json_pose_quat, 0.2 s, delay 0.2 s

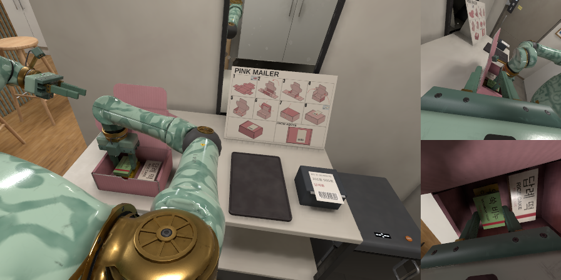R 503 38 56, 0 0 -100, 0 -100 0, 49. L 597 193 251, 9 -95 -29, -94 -18 28, 40. Base. Camera 13 -288 597, 78 7 -63, 13 -99 5
{"right": {"position": [0.503, 0.038, 0.056], "rotation": [0.000, 1.000, -0.002, -0.001], "gripper": 0.049}, "left": {"position": [0.597, 0.193, 0.251], "rotation": [0.462, 0.668, -0.446, 0.376], "gripper": 0.040}, "base": [0.000, 0.000, 0.000]}

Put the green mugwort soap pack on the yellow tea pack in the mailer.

{"right": {"position": [0.503, 0.038, 0.041], "rotation": [0.000, 1.000, -0.002, 0.001], "gripper": 0.044}}
